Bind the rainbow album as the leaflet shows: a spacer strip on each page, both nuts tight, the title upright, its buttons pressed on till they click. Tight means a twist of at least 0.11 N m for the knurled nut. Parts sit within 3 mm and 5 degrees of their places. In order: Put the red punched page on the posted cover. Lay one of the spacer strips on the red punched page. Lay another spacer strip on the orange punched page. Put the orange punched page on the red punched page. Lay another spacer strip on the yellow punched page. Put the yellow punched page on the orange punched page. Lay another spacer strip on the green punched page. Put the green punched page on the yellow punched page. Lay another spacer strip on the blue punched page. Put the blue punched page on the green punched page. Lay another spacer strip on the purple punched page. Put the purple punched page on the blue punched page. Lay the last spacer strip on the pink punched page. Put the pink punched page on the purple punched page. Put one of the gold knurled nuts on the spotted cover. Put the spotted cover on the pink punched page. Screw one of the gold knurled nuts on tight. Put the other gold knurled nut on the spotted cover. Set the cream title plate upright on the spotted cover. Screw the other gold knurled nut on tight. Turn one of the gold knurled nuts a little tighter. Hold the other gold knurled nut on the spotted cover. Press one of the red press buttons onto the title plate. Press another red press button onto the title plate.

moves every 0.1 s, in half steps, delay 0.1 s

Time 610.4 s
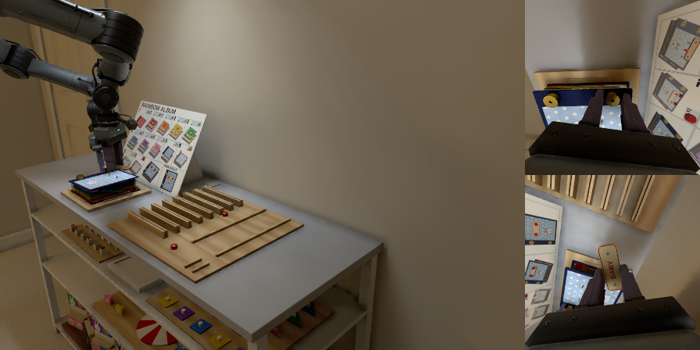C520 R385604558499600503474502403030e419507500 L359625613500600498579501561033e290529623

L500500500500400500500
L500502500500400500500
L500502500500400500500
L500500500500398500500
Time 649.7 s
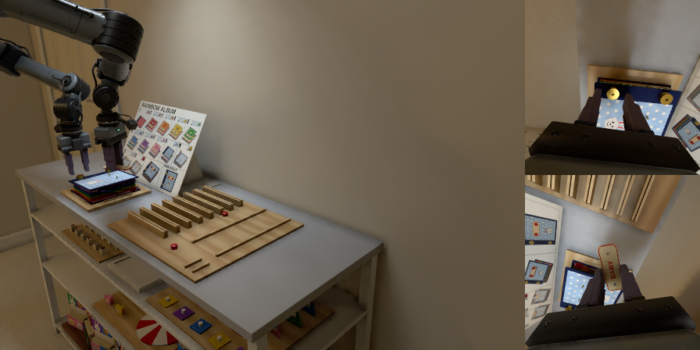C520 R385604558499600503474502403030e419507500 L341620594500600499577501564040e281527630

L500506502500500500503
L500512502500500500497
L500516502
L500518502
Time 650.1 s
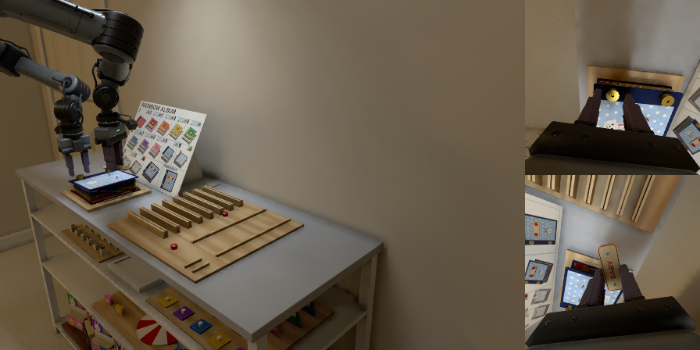C520 R385604558499600503474502403030e419507500 L341622595500600499577501564042e281528629

L498516502
L498512500
L500510500
L502506500
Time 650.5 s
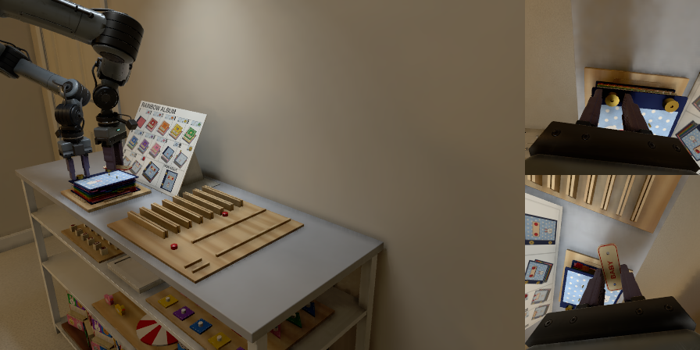C520 R385604558499600503474502403030e419507500 L341625595500600499577501564037e280529628

hold
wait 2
L498500500500500500496
hold
hold
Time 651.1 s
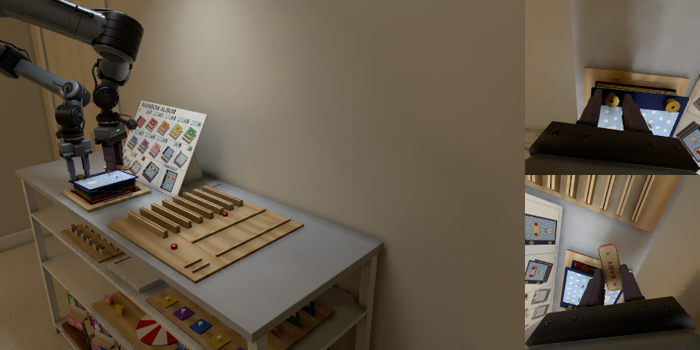C520 R385604558499600503474502403030e419507500 L341625595500600499577501564037e280529628

hold
L500500500500500500506
L500500500500500500506
L500498500500500500506
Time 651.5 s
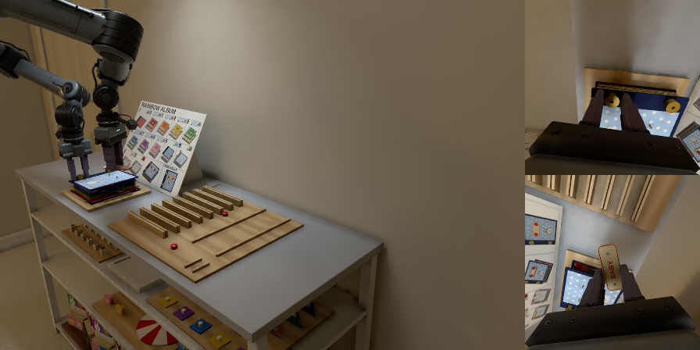C520 R385604558499600503474502403030e419507500 L341625595500600499577501564029e280529628

L500498500500500500506
L500500500500500500506
L500500500500500500506
L500500500500500500506
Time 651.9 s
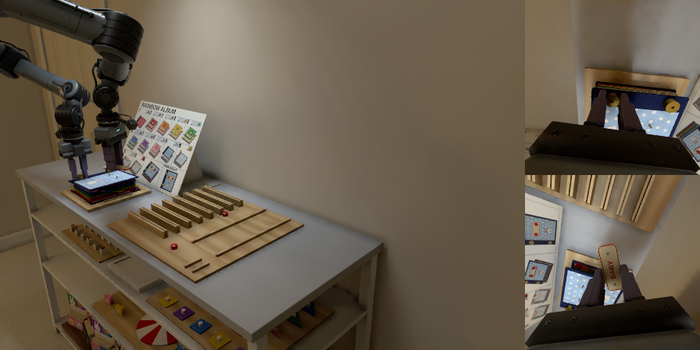C520 R385604558499600503474502403030e419507500 L341625595500600499577501564024e280529628

L500500500500500500506
hold
L500500500500500500506
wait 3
L500500500500504500500
L500500500500508500500
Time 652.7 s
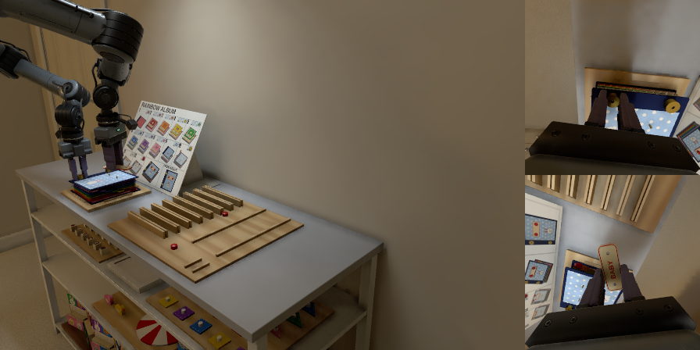C520 R385604558499600503474502403030e419507500 L340625595500600499577501563022e280529628

L500500500500510500500
L500500500500510500500
L500500500500510500500
L500500500500508500506
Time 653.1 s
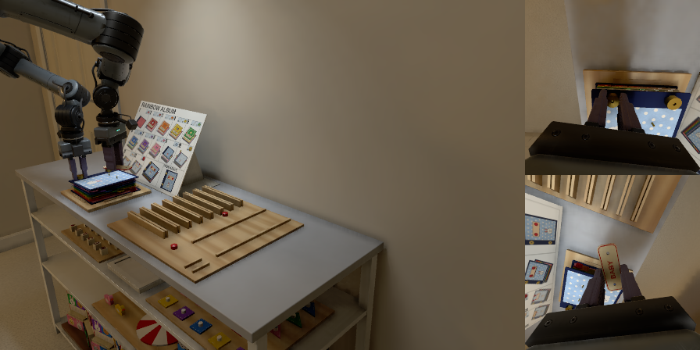C520 R385604558499600503474502403030e419507500 L341625595500600499582501557022e281528629

L500500500500508500500
L500500500500508500500
L502500498500510500500
L502500498500510500500
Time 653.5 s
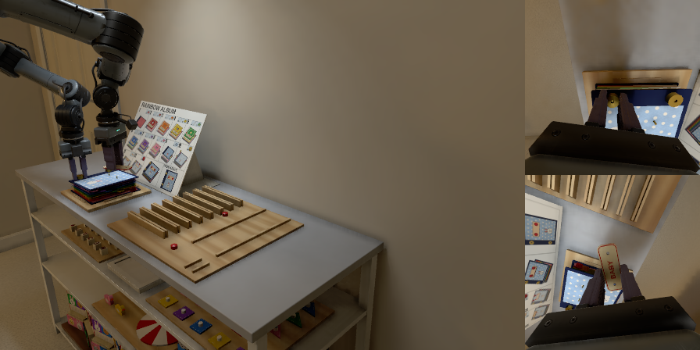C520 R385604558499600503474502403030e419507500 L341625595499600499585501552022e281528629

L502500498500508500500
hold
L500500500500504500506
hold
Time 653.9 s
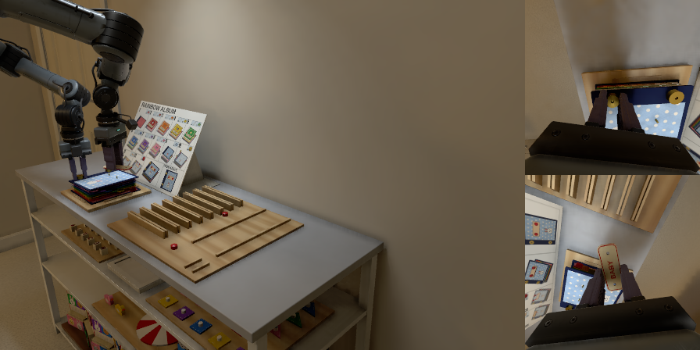C520 R385604558499600503474502403030e419507500 L341625595499600499587501549022e281528629

L500500500500504500500
L500500500500504500500
L500500500500504500500
L500500500500504500500
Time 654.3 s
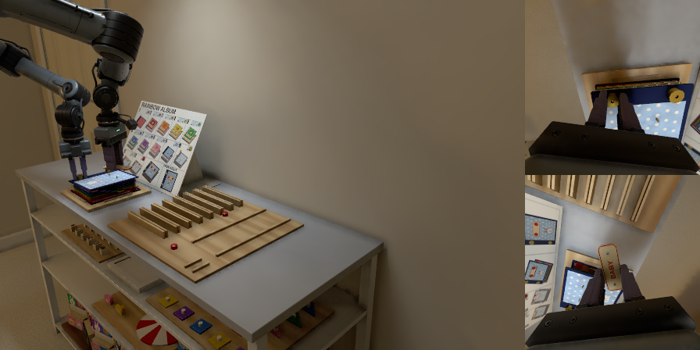C520 R385604558499600503474502403030e419507500 L341625595499600499588501547022e282527629

L500500500500504500500
L500500500500504500500
L500500500500504500500
L500500500500504500500
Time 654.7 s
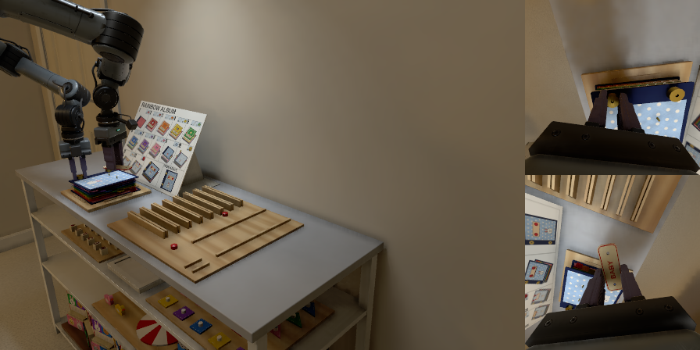C520 R385604558499600503474502403030e419507500 L341625595499600499589501545022e282527629

L500500500500504500500
L500500500500504500500
L500500500500504500500
L500500500500504500500
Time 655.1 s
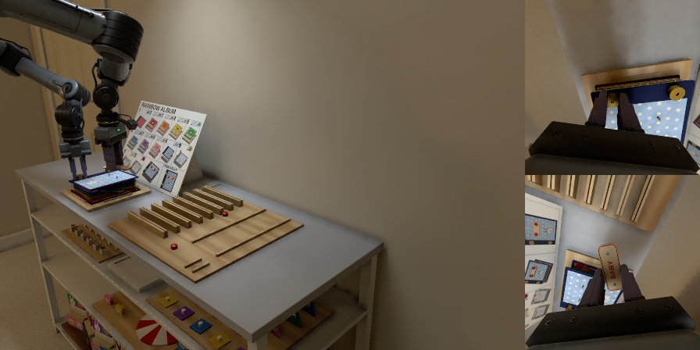C520 R385604558499600503474502403030e419507500 L341625595499600499590501543022e282527629

L500500500500504500500
L500500500500504500500
L500500500500504500500
L500500500500504500500
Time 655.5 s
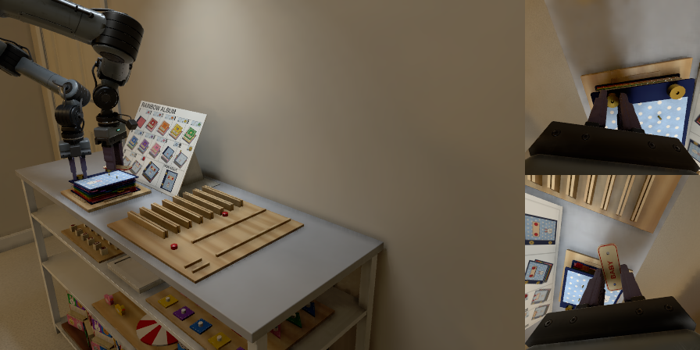C520 R385604558499600503474502403030e419507500 L341625595499600499591501541022e282527629

L500500500500504500500
L500500500500504500500
L500500500500504500500
L500500500500506500500
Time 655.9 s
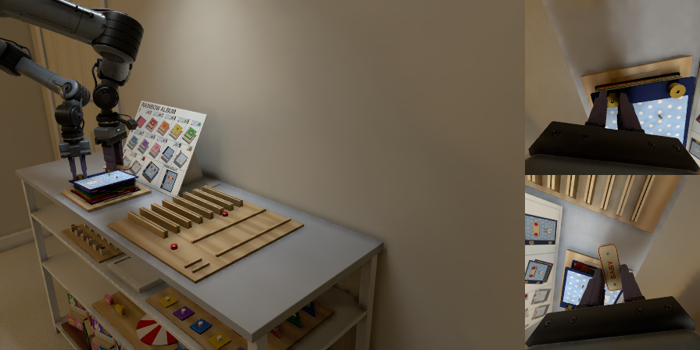C520 R385604558499600503474502403030e419507500 L341625595499600499592501539022e282527629

L500500500500508500500
L500500500500508500500
L500500500500510500500
L500500498500510500500
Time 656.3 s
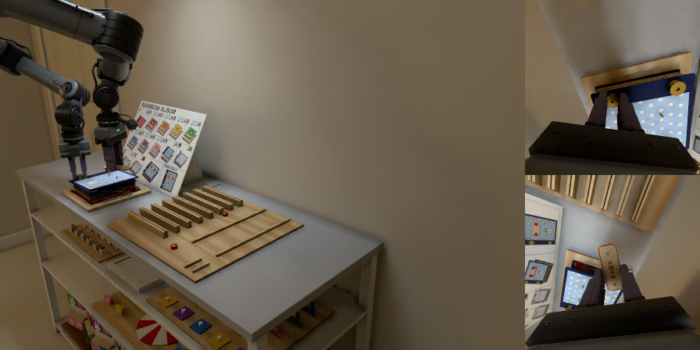C520 R385604558499600503474502403030e419507500 L341625595499600499594501533022e282526630

L500500500500510500500
L500502500500510500500
hold
hold
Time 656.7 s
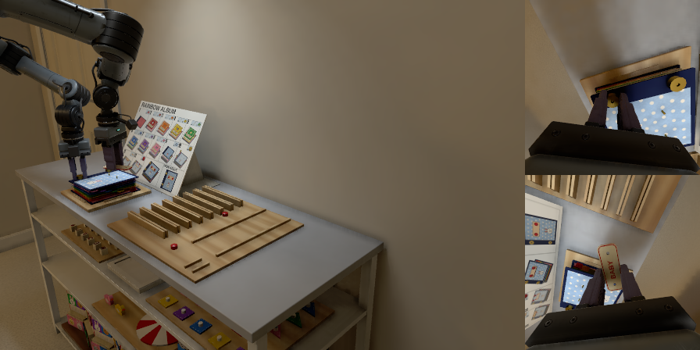C520 R385604558499600503474502403030e419507500 L341625595499600499596501528022e282526630

L500502500500502500500
hold
L500500500500504500500
L500500498500506500500
L500500500500508500500
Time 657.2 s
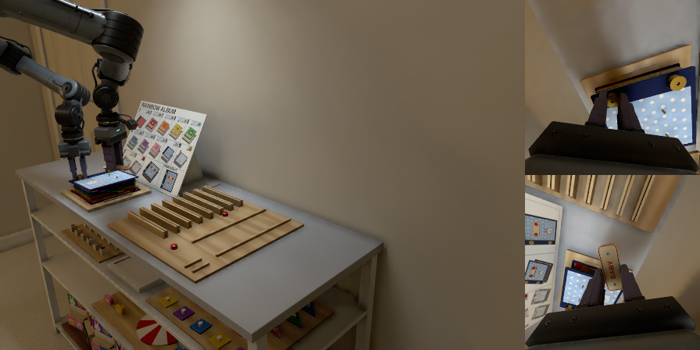C520 R385604558499600503474502403030e419507500 L341625595499600499597501526022e283526630

L500500500500510500500
L500500500500510500500
hold
L500500500500504500500
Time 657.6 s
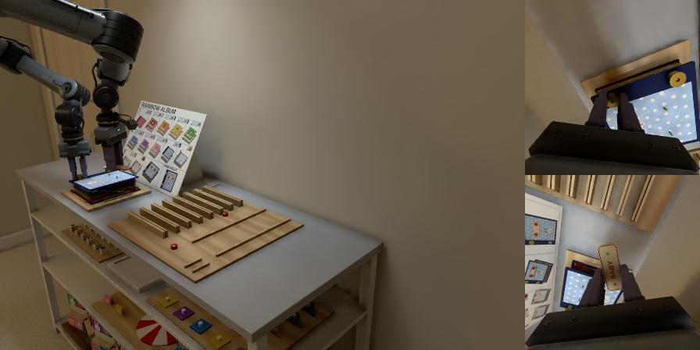C520 R385604558499600503474502403030e419507500 L341625595499600499598501521022e283525630

L500502500500504500500
L500502500500504500500
L500502500500504500500
L500502500500506500500
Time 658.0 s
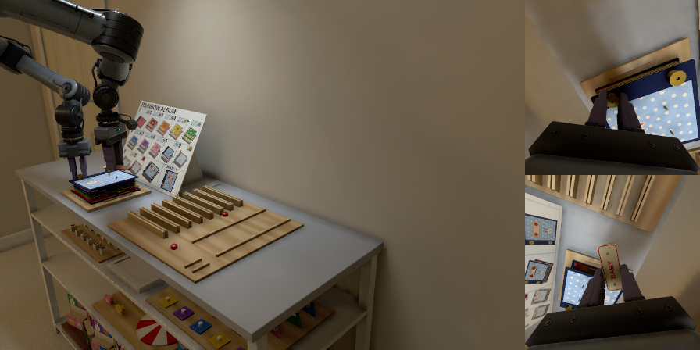C520 R385604558499600503474502403030e419507500 L341625595499600499598501518022e283525630

L500500500500508500500
L500500500500510500500
L500500500500512500500
L500500500500510500500
